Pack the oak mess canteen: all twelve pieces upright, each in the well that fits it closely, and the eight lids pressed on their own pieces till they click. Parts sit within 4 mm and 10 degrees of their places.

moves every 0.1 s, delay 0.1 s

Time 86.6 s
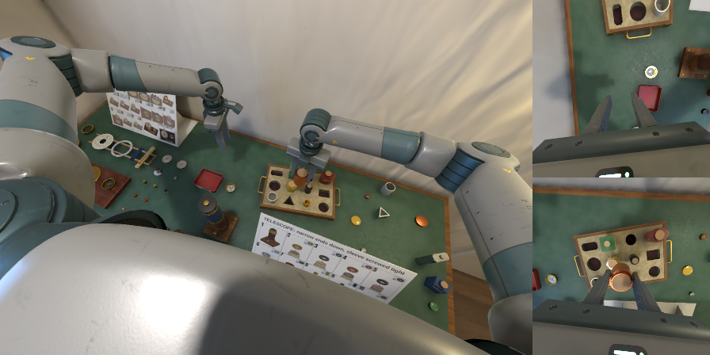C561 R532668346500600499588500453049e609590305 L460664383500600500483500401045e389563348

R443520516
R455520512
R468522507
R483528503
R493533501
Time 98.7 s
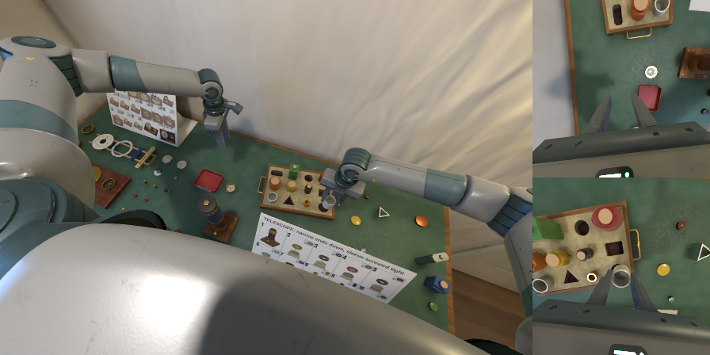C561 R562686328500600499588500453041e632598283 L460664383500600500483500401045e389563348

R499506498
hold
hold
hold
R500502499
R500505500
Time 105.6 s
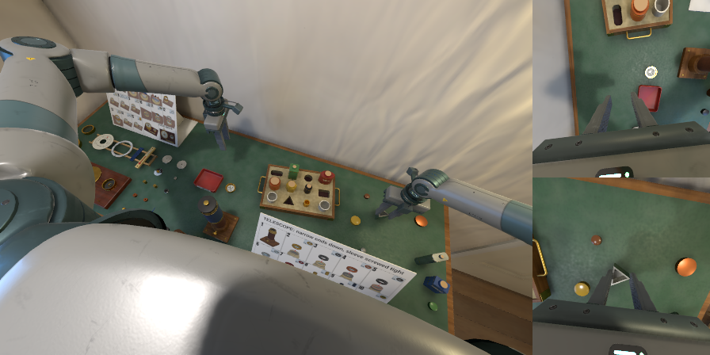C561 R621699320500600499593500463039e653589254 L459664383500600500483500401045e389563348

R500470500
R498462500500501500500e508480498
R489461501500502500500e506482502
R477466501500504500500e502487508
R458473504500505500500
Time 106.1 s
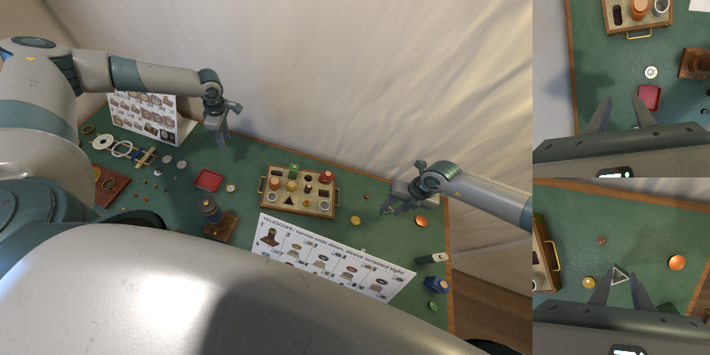C561 R620687320500600500592500462039e656583252 L459664383500600500483500401045e389563348

R443478507500506500500
R433483509500507501500
R429486508499507501500
R428489508500506500500
R427491508500506500500
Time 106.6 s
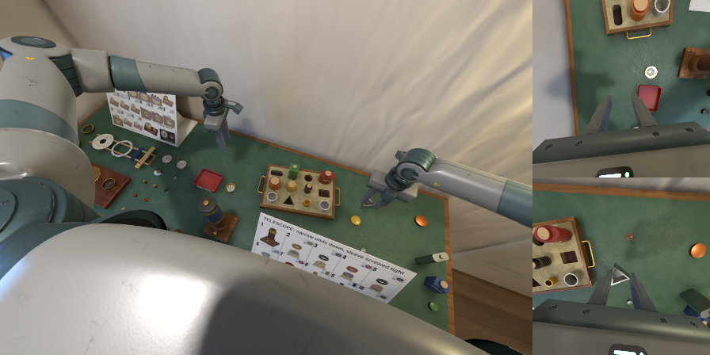C561 R596679323500600500588500453039e652584262 L459664383500600500483500401045e389563348

R427493508500505500500
R427495509500505501500
R427497509500505501500
R427499509500506501500
R427502508501506500500
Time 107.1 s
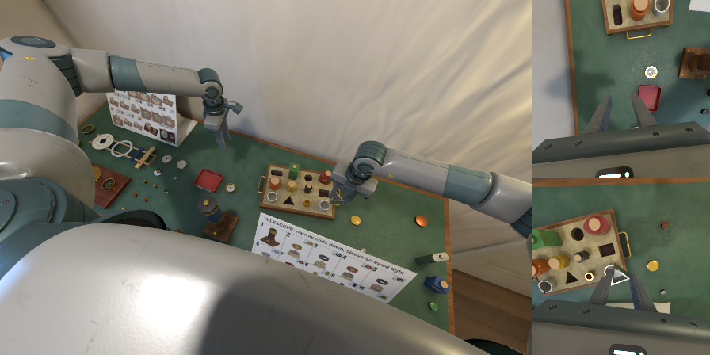C561 R569677327499600499585500447039e638592280 L459664383500600500483500401045e389563348

R427504508501506500500
R428509508501506500500
R431513508500507500500
R441520507501507501500
R454525505501506501500
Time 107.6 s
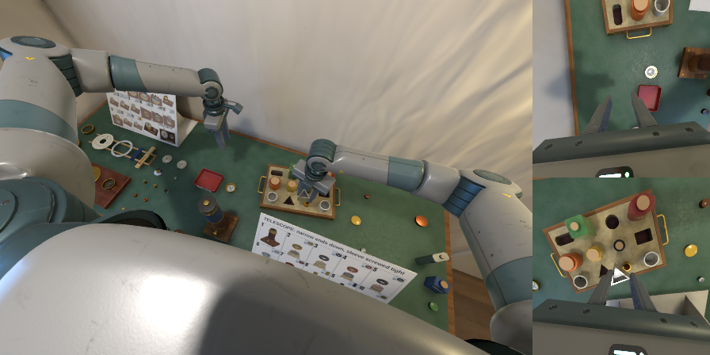C561 R536680331500600499579500439039e616601296 L460664383500600500483500401045e389563348

R473525502
R487520500
R497513499
R500507499
hold
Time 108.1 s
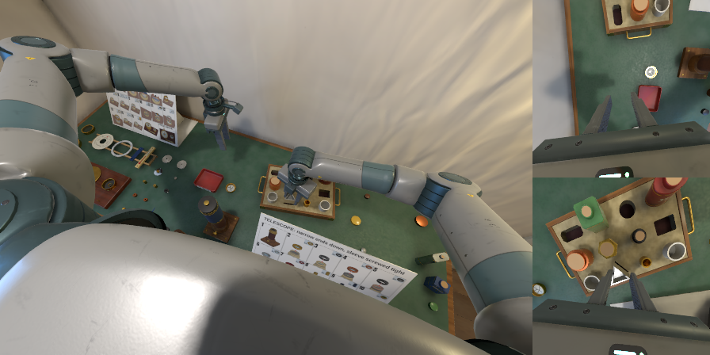C561 R527689332499600500577501436039e604607298 L460664383500600500483500401045e389563348

hold
hold
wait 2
R500501499
R500504499
R500506498
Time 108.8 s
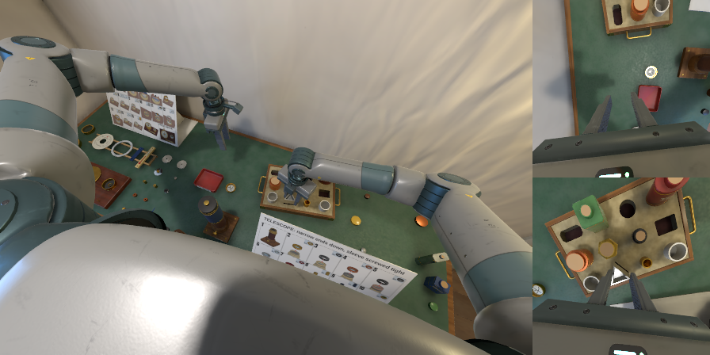C561 R527690332499600500577501436039e604608298 L460664383500600500483500401045e389563348

R500506498
R500506499
R501506499
R501506499
R501506499
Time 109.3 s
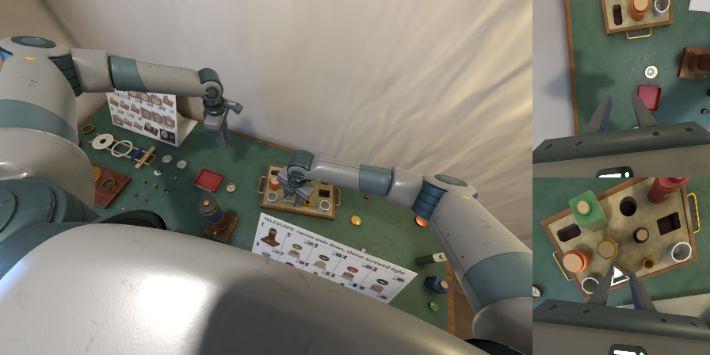C561 R527693332499600500577501436039e603609297 L460664383500600500483500401045e389563348

hold
hold
hold
hold
R500503499
R500506499500501500510
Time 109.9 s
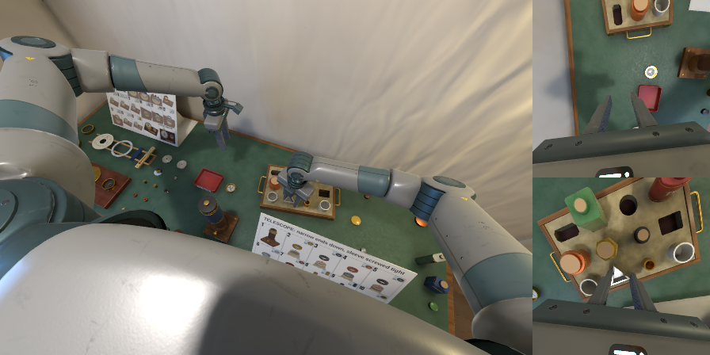C561 R527695332499600500577501436039e603610297 L460664383500600500483500401045e389563348

R500506499500500500508
hold
hold
hold
hold
R501492498
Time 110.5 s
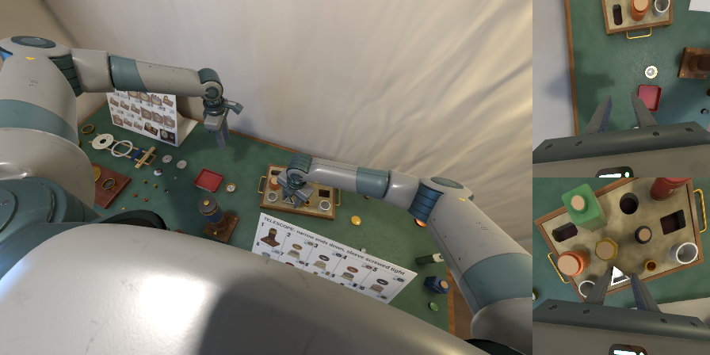C561 R527697332499600500577501436047e602611297 L460664383500600500483500401045e389563348

R501484498
R503476498500501500500
R507473496500502500500
R521476490500506500500
R536481482500510500500
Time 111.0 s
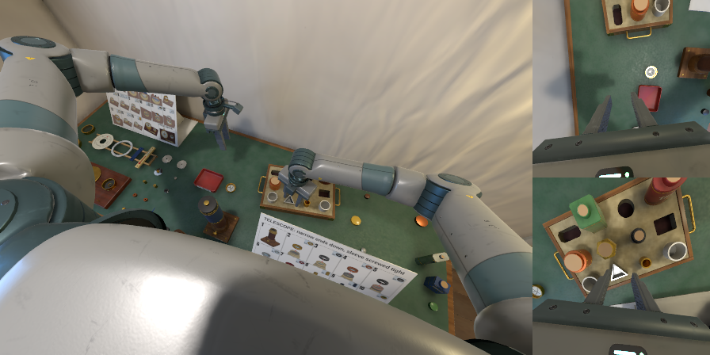C561 R528689332499600500576501435047e605608297 L460664383500600500483500401045e390563348

R551486475500512500500
R559487472500512500500
R563489470499511500500
R564489469499511500500
R564490469499510500500
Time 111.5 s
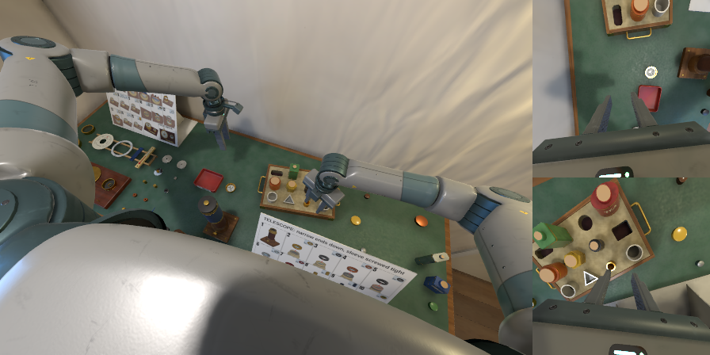C561 R549684322499600500564501423047e623604287 L460664383500600500483500401045e389563348

R564490469500509499500
R564491469500509499500
R564491469500509500495
R565491468499508500500
R565491468499508500500
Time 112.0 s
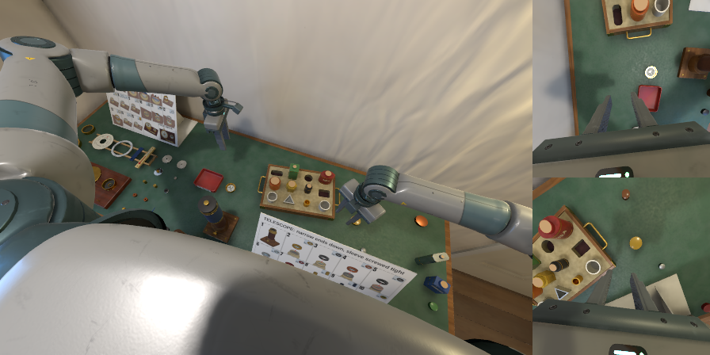C561 R573680311499600501555501416042e644597267 L459664383500600500483500401045e389563348

R565491469500508500500
R564492469500508500500
R564492469500508500500
R564492469500509500500
R565492469500509500500
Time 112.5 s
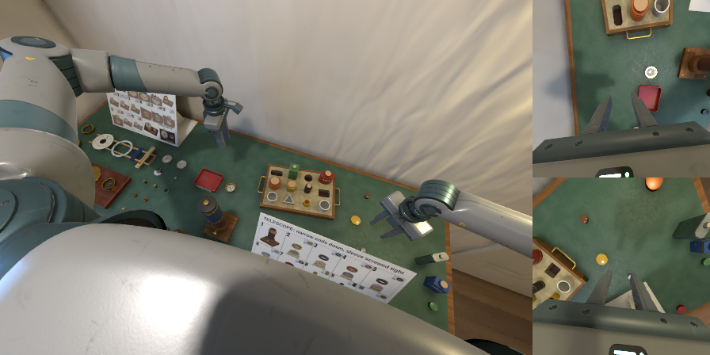C561 R602677298499600500543501410042e658586242 L459664384500600500483500401045e389563348

R564492469500509500500
R564492470500509499500
R564492470500510499500e508468453
R563493470500511500500
R561494471500512500500
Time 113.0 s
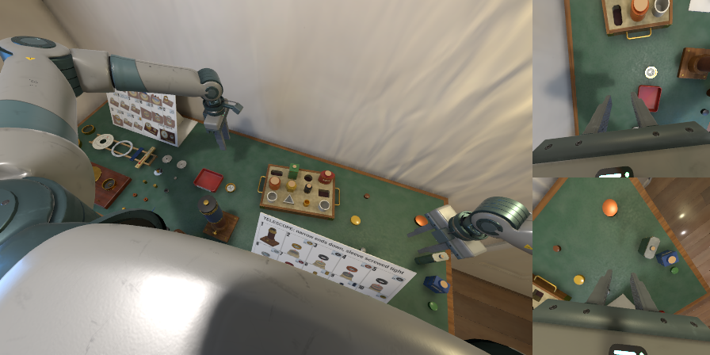C561 R629674286499600500531501405042e665573218 L459664384500600500483500401045e389563349

R553497474500512500500
R543499479500511500500
R527504486500508499500
R514508493
R504509497
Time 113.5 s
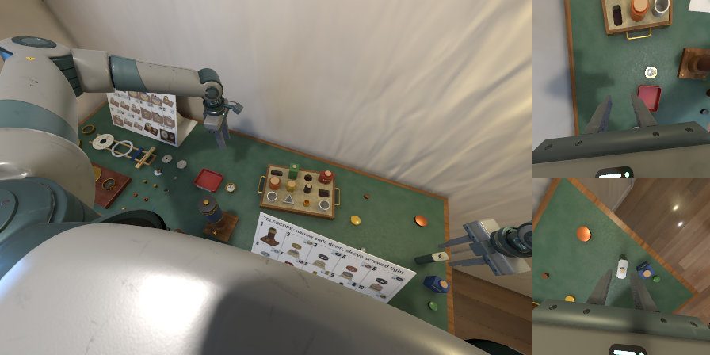C561 R648674277499600501516501401042e665565205 L459664384500600500483500401045e389563349

hold
R499502500500500500500
hold
hold
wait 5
R499504500
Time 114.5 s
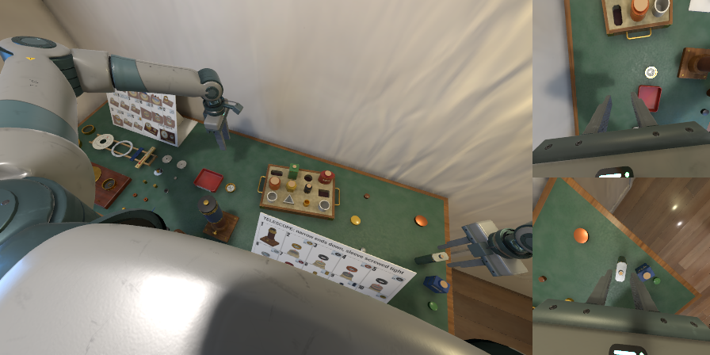C561 R648676277499600500516500401042e665565205 L459664384500600500483500401045e389563349

R500511501
R500520501
R500525500
R499526499
R500523499
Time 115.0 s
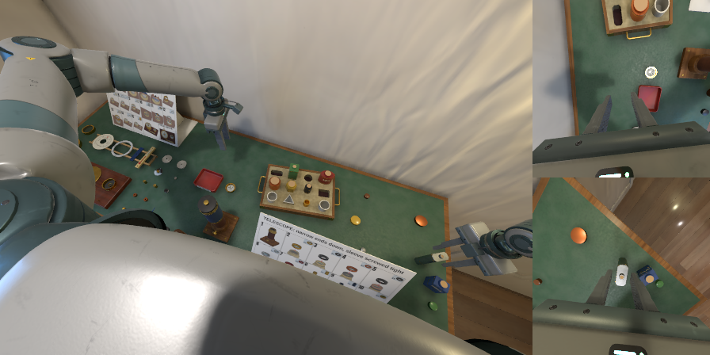C561 R648683278499600500516500401042e665568207 L459664384500600500483500401045e389563349

R499516499
R499511499
hold
hold
hold
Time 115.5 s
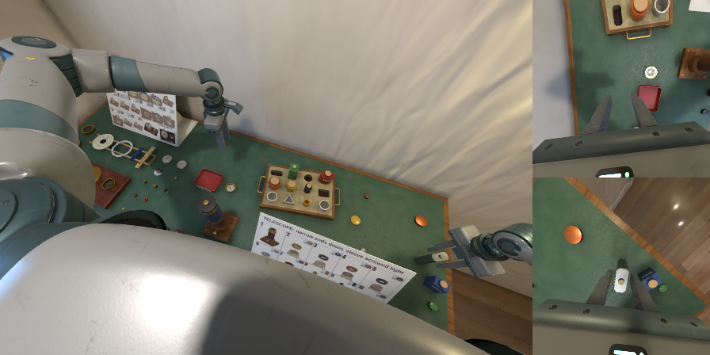C561 R648689277499600500516500401042e664572209 L459664384500600500483500401045e389563349

R500499500500500500460
R500499500500500500460
R500499500500500500462
hold
R499499499
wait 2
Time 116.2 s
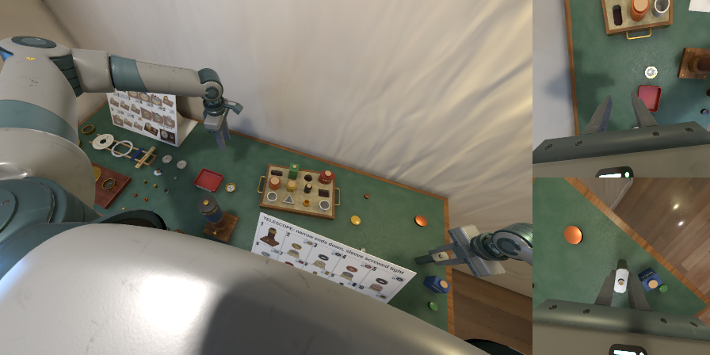C561 R649689278499600500516500401025e664572210 L459664384500600500483500401045e389563349

hold
R499492499
R499484499
R500471500
R498463500
R493462503
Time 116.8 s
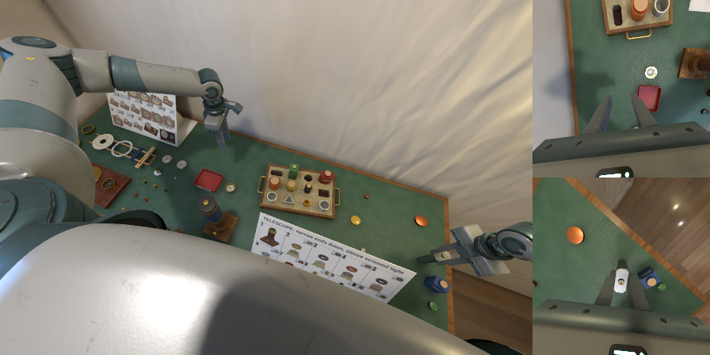C561 R648685277499600500516500401025e664570208 L459664384500600500483500401045e389563349

R485467508500501500500
R472471518500503500500
R460474526500504500500e501507527
R451475533500505500500e501510538
R447476535500505500500
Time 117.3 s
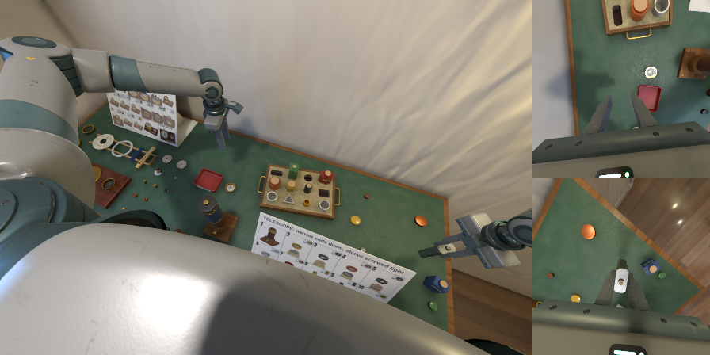C560 R641672283499600500513501401025e665567209 L459664384500600500483500401045e389563349

R445478536500505500500
R444479536500504500500
R443481537500504500500
R443482538500503500500
R442483538500503500500
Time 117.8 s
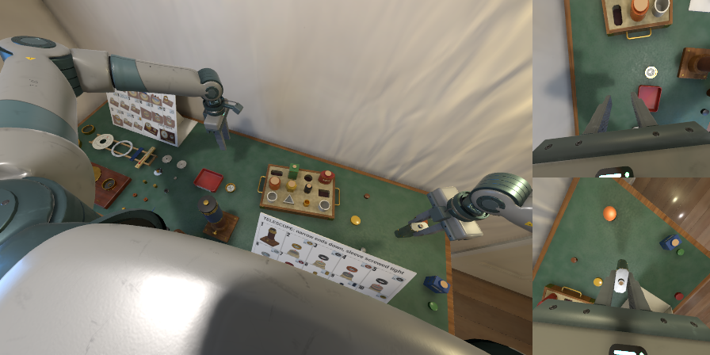C561 R619663297500600500506500400025e664573228 L459664384500600500483500401045e389563349

R442484538500503500500
R442485538501503501500e477513566
R442486537501503501500
R443486537501503500500
R443487537500503500500
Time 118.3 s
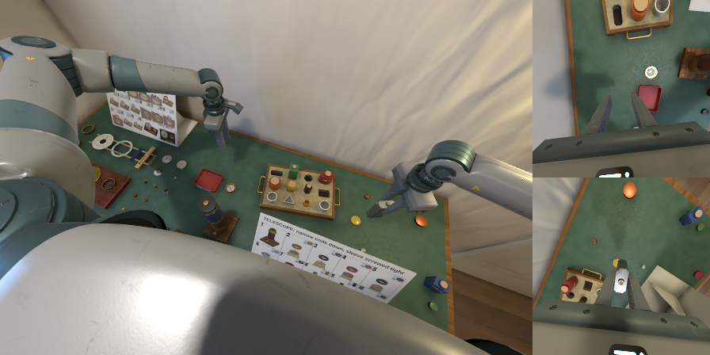C561 R595657313499600500502500400025e657580254 L459664383500600500483500401045e389563348

R442488538500503500500
R442489538501503500500
R442490538501503500500
R442491538501503500500
R442492538501503500500
